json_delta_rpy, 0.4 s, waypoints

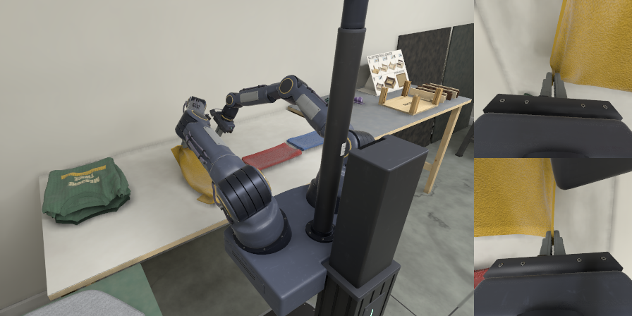R 747 -88 940, 35 32 -88, 93 1 37, 4. L 751 79 949, 35 20 -91, -93 -1 -36, 5. Base. Camera -436 527 1589, 74 -46 -50, -54 -84 -3

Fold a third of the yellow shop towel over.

{"right": {"position": {"x": 0.6, "y": -1.8, "z": 0.0}, "rotation": {"roll": -0.3, "pitch": -0.1, "yaw": -0.1}, "grip": 0.05}, "left": {"position": {"x": 1.5, "y": 0.6, "z": -0.9}, "rotation": {"roll": 0.6, "pitch": -0.4, "yaw": 0.0}, "grip": 0.18}, "base": {"forward": 0.0, "left": -0.1, "turn_left": 0.0}}
